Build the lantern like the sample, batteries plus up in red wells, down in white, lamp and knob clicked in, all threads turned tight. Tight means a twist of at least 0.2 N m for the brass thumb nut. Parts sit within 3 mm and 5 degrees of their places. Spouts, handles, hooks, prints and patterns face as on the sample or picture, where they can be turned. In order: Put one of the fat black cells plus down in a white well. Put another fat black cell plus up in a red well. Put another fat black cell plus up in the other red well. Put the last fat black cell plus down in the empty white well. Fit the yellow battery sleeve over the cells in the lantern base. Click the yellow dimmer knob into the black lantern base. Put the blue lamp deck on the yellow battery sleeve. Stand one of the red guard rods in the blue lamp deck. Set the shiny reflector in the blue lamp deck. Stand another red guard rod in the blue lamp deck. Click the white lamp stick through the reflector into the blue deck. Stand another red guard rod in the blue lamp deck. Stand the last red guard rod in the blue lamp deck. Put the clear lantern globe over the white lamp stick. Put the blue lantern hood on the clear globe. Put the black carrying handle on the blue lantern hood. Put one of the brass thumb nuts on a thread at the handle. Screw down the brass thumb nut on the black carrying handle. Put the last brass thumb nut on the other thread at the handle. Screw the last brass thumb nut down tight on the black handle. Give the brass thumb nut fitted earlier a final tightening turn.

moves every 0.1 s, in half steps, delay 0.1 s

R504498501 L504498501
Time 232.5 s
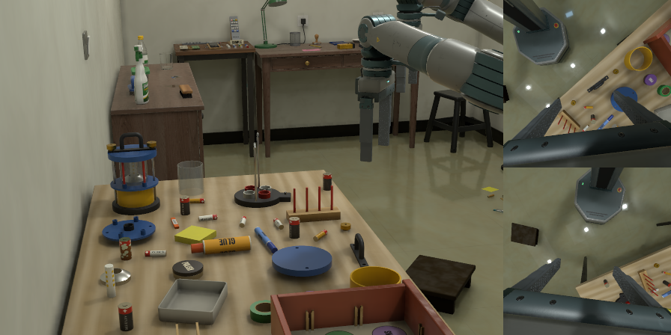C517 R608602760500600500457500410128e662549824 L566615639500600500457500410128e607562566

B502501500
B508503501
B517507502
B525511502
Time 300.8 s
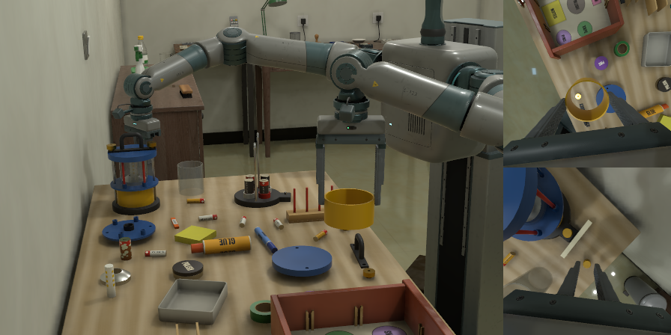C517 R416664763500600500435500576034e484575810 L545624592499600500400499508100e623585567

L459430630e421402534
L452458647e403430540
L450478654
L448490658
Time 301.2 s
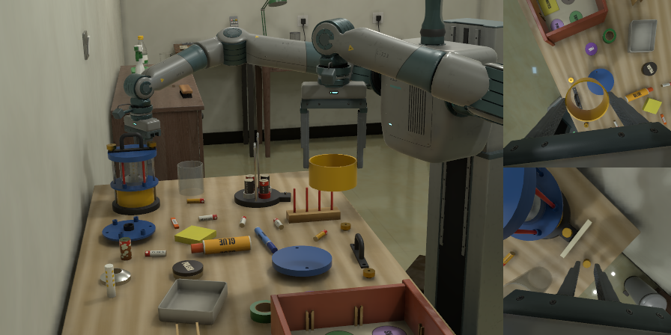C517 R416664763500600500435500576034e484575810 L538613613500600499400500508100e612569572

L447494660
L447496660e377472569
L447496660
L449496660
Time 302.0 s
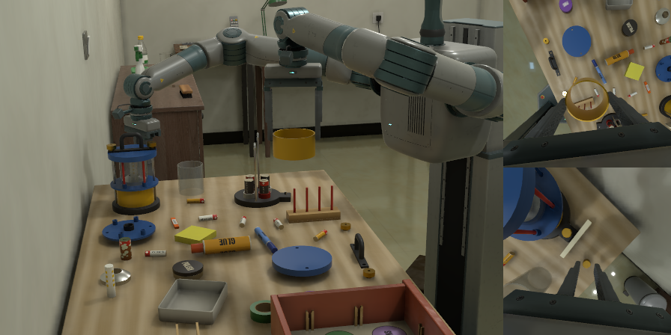C517 R416664763500600500435500576034e484575811 L521612665500600500400500508100e574559596

L450496659e403484626
L450496659e409488632
L450494659e417488639
L448494658e425488645
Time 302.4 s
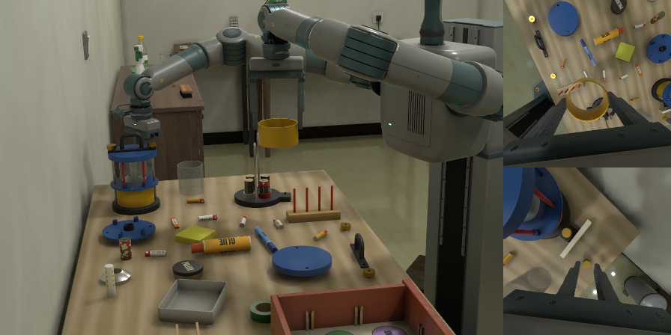C517 R416664764500600500435500576034e484575810 L512611690501600500400501508100e558555616

L448496658
L451500650
L455506639
L464516610
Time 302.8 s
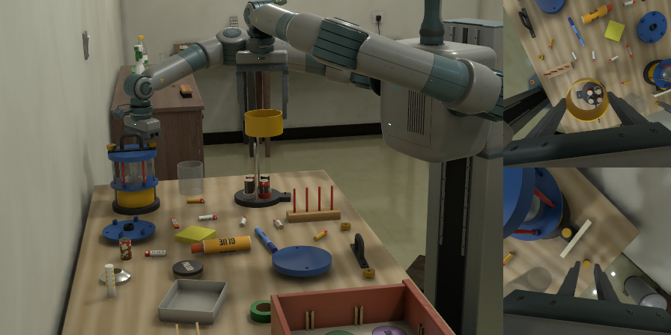C517 R416664764500600500435500576034e484575810 L504611716501600500400501508100e547553640

L473524582
L485526546
L494522521
L500514504
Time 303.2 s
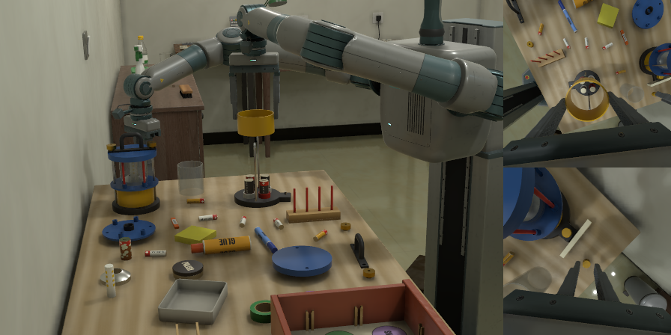C517 R416664764500600500435500576034e484575810 L499615729500600500400500508100e542556655

hold
R504496500
hold
hold
hold
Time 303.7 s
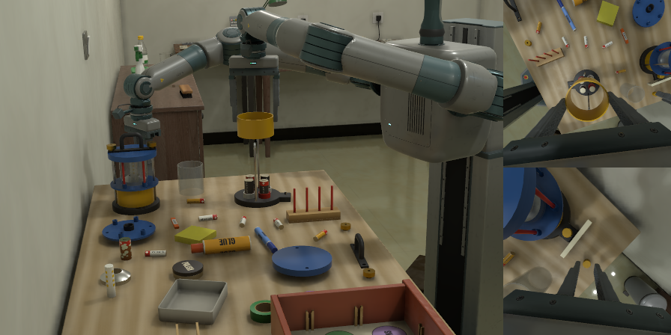C517 R416664763500600500435500576034e484575810 L499616729500600500400500508100e541557655

hold
hold
L505498498
hold
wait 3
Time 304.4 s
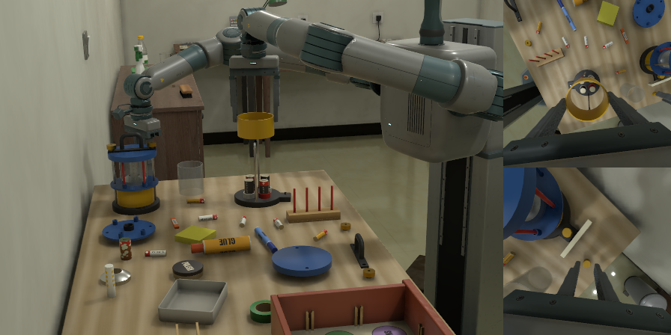C517 R416664763500600500435500576034e484575811 L499617729500600500400500508100e541557655

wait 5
L503502499e501496503
L503506499e499500504
L503510497
L503510497
L503512497
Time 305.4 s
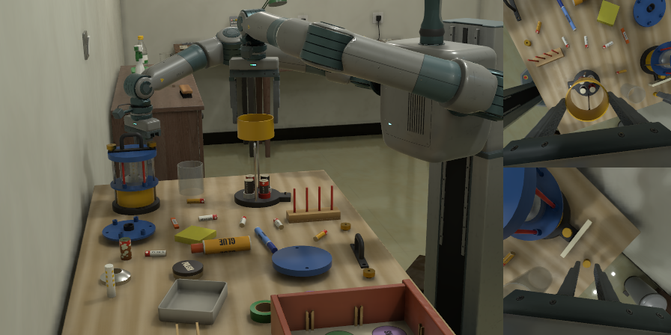C517 R416664763500600500435500576034e484575811 L499618729500600500400500508100e541556655

L503512499
L504512500
L504512501
L504512500
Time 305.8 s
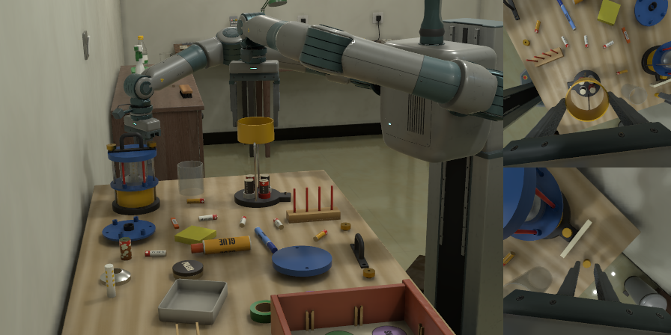C517 R416664763500600500435500576034e484575810 L499620729500600500400500508100e541558655

L503514499
L503512499
L503512499
hold
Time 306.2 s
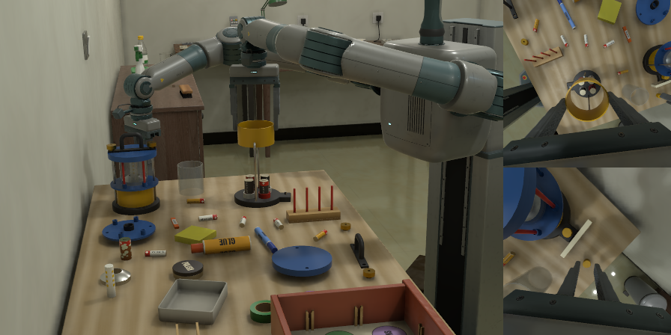C517 R416664763500600500435500576034e484575811 L499623729500600500400500508100e541559654

hold
L503500499
hold
hold
L503518499
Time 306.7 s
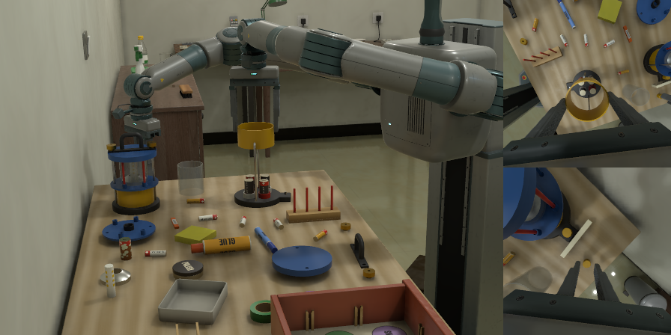C517 R416664763500600500435500576034e484575811 L499624729500600500400500508100e540560654

L504540500
L504566500
L503578499
L503586499e489546500
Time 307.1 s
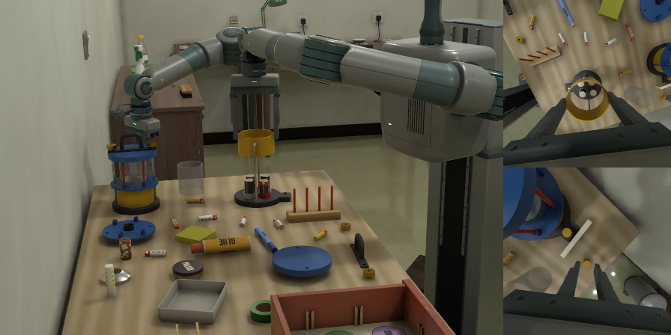C517 R416664763500600500435500576034e484575811 L499630729500600500400500508100e540563654

L503588499e489548500
L503590499
L504588500
L504578500
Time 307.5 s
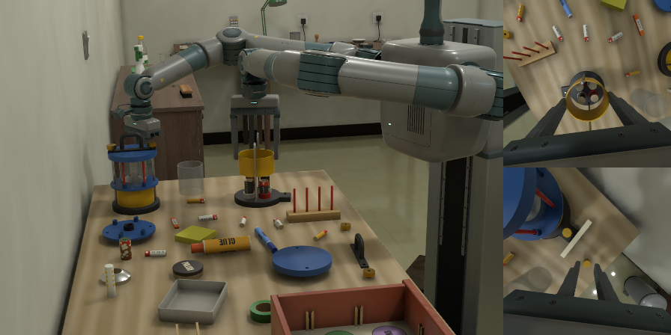C517 R416664763500600500435500576034e484575811 L499645729500600500400500508100e538571653

R503498499 L502564501
L502540501
hold
hold
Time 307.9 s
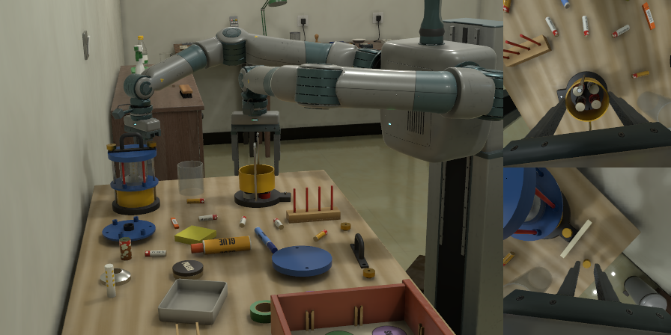C517 R416664763500600500435500576034e484575810 L499655729500600500400500508100e537578653

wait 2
L503500499
L503506499
L503510499
L503512499
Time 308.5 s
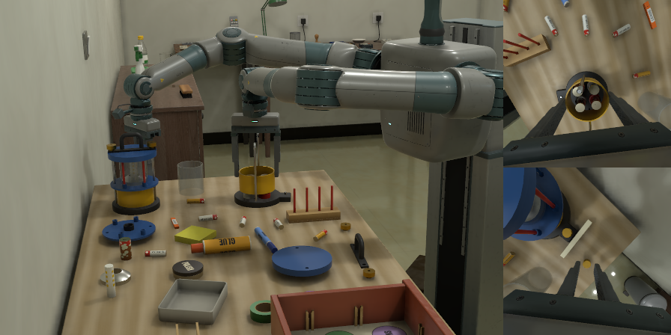C517 R416664763500600500435500576034e484575810 L499656729500600500400500508100e537579653

L503512499
L503512499
L503512499
L503512499
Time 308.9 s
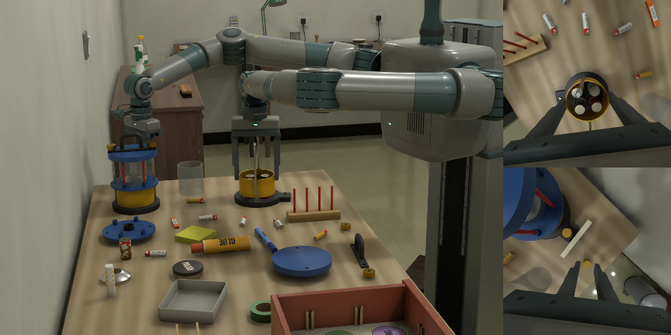C517 R416664763500600500435500576034e484575810 L499658729500600500400500508100e537580653

L504514500
L505514498
L505510498
L503498499
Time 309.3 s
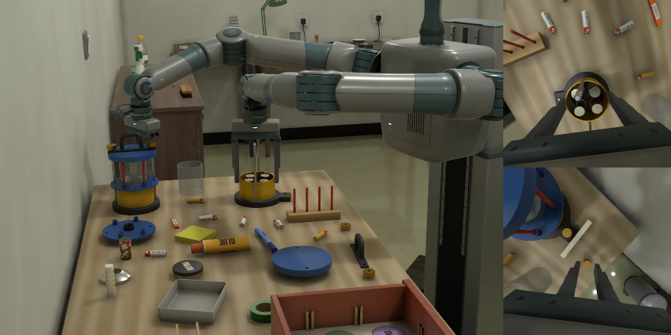C517 R416664763500600500435500576034e484575810 L499660729500600500400500508100e537582653

hold
hold
hold
hold
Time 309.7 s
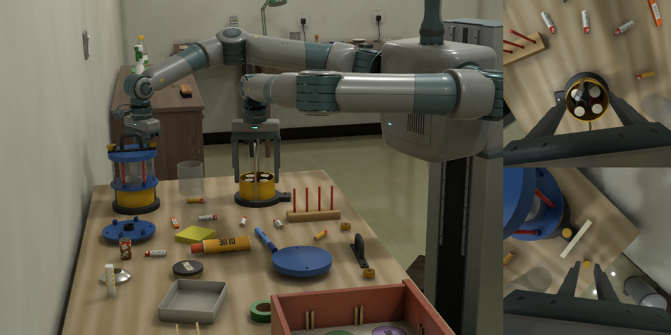C517 R416664763500600500435500576034e484575810 L499660729500600500400500508100e537582653

hold
R504514500 L503498499500500500512
R506530500
R506544500
R504542500
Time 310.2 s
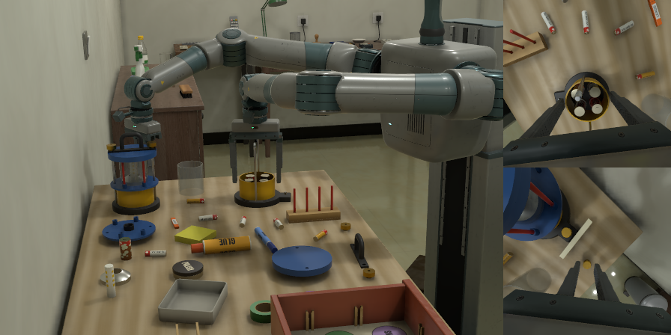C517 R416667763500600500435500576034e484576810 L499660729500600500400500508112e537582653

R503530499 L504498500
hold
hold
R503496499500500500466
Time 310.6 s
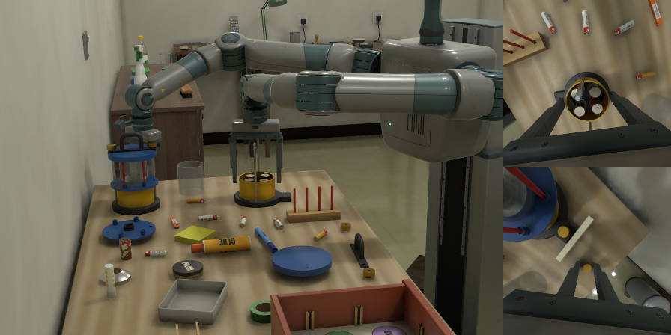C517 R416673763500600500435500576034e484579810 L499660729500600500400500508112e537582653

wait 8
R504496500
hold
hold
hold
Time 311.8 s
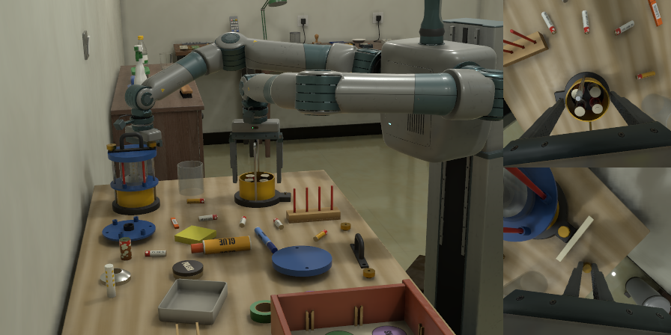C517 R416672763501600500435500576021e484579810 L499660729500600500400500508112e537582653

R503488499 L503486499
R503472499 L503470499
R503444499 L503438499
R504416500 L503408499
R504388500 L503376499e509430505
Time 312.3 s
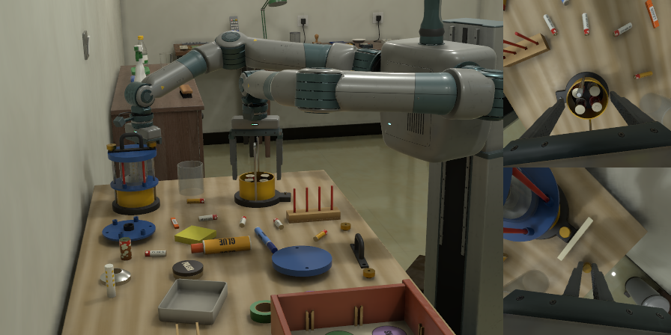C517 R416669763500600500435500576021e484577810 L499657729500600500400500508112e537580653

R504366500 L506352496e512416507
R504350500 L511340487e519406501
R504344500 L520340476
R508342497e513432483 L536354452
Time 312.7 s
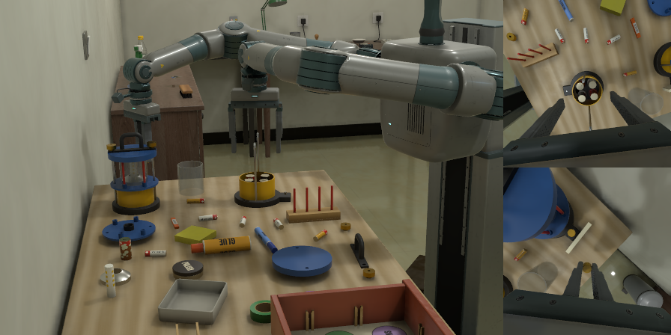C517 R416650763500600500435501576021e486569812 L499635728500600500400500508112e539567652

R516344491 L551372428
R535350481 L565402403
R556364470 L574432389
R581386456 L570470396
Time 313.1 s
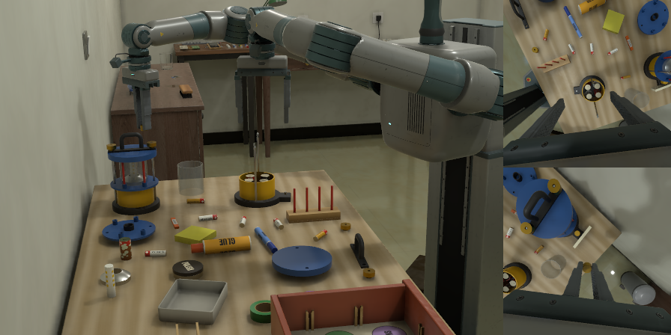C517 R418625762500600500435501576021e489558811 L506614718499600500400499508112e545555643

R600412446 L559500413e537504414
R615442439 L539520444e524510443
R619468436 L522526470e510514469
R607494444 L511520487
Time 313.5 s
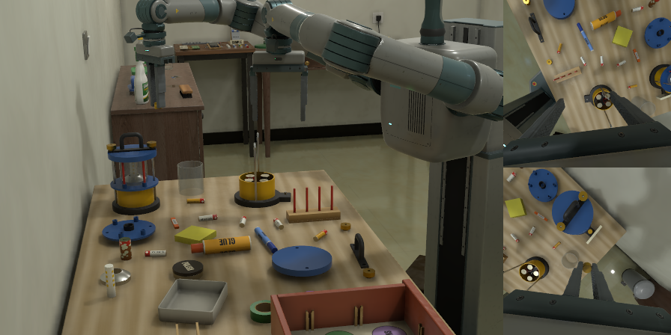C517 R432609754500600500435500576021e493549814 L515611704499600501400499508112e552553627

R585512456
R555522469
R530526484e499504497
R514518492
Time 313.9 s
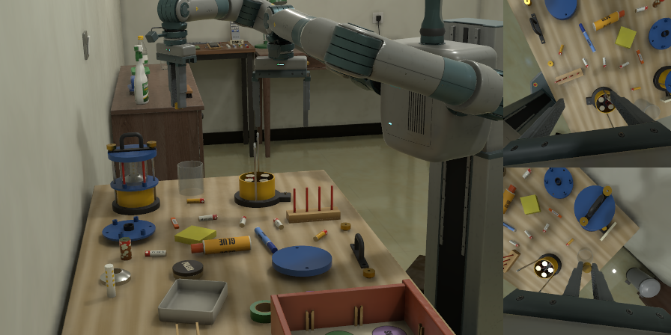C517 R446610746500600500435500576021e495547816 L516614702500600500400500508112e552555625

hold
hold
hold
hold
B500502495
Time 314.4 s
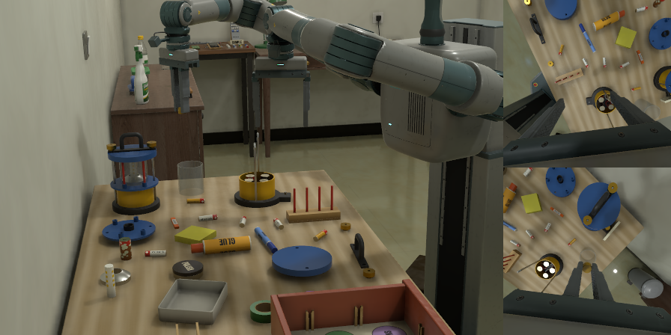C517 R448612745501600500435501576021e495547816 L516614702500600500400500508112e552555625

B501506485
B502511473
B503516463
B503520454
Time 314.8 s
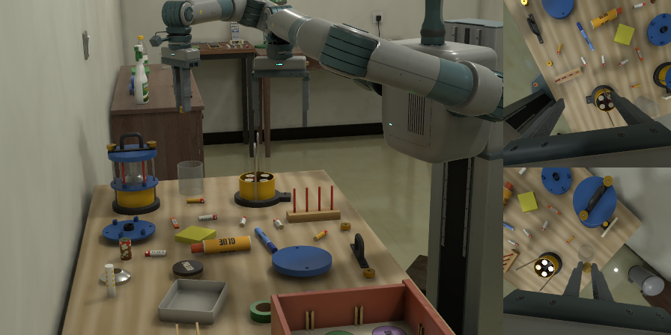C517 R449612751501600500438500579021e499547819 L515614705500600500401500512112e548555626

B504524445
B505527437
B506530430
B507531425
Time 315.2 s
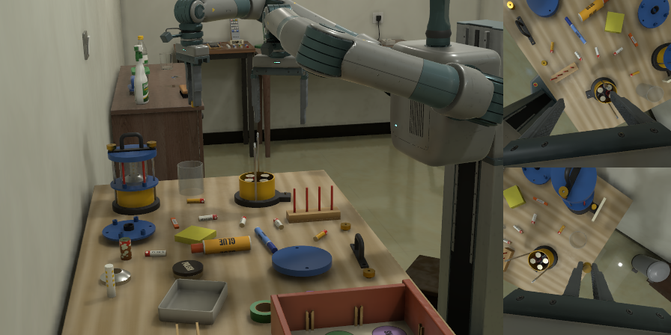C517 R457612769501600500451500587021e517547829 L515614713500600500404500527112e535555631

B507533422
R503498499 B508534420
B508534418
B507534419
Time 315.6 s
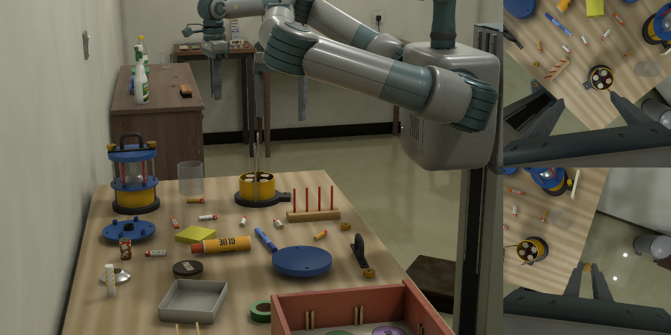C517 R472612794500600499472501596021e545547838 L517614726500600500412500548112e518555641

B506533421
B506531425
B507529430
B506527437
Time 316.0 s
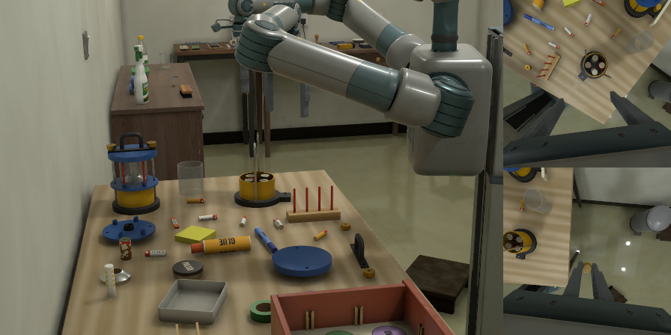C517 R494612814500600499495501600021e575547841 L522614738500600500426500567112e503555656

B504523445
B503519454
B503515464
B502511474
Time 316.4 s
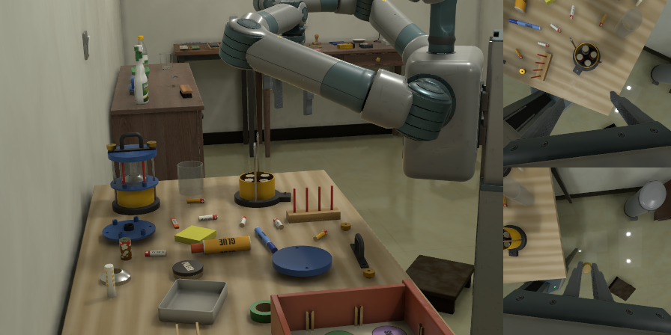C517 R512612826500600499512501599021e596547839 L526614746500600500438500579112e494555668

B501507485
hold
hold
hold
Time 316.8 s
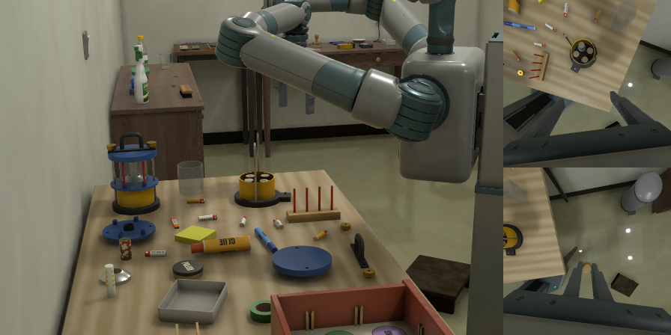C517 R518612829500600499517501599021e603547837 L528614748500600500443500582112e492555672

hold
R501500485 L493498491
R501506468 L480498480500502500494
R503514437500498500500 L455498461500504500500
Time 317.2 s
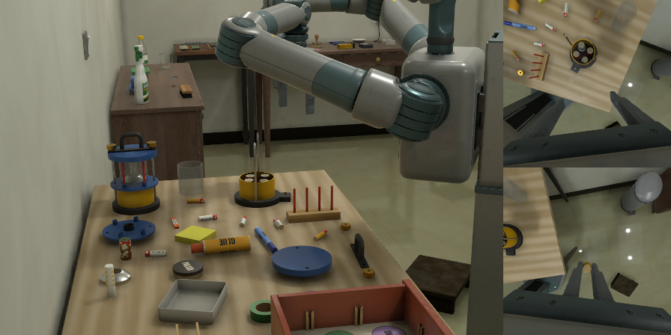C517 R518612829500600499517501599021e602547837 L528614748500600500442500582112e492555672

R503524407 L432498444500506500488
R503532375500496500500 L406498426500506500500
R504540354500496500500e459486478 L390498413500508500493
R506544339e447482471 L379498402500508500500e467524385
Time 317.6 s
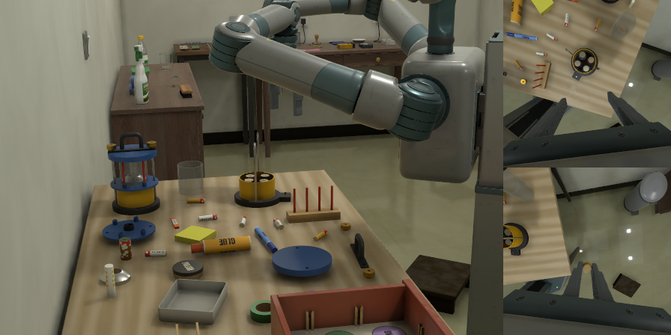C517 R518616816500600500516500599021e600546836 L518614741500600500445500583100e488557662

R506546333498496499500e437480463 L374500398500510500493e472524382
R507546329498496499500 L370500397500510500500
R507546329497496501500 L370500397499510502493
R507546329497496501500 L368498396499508502500
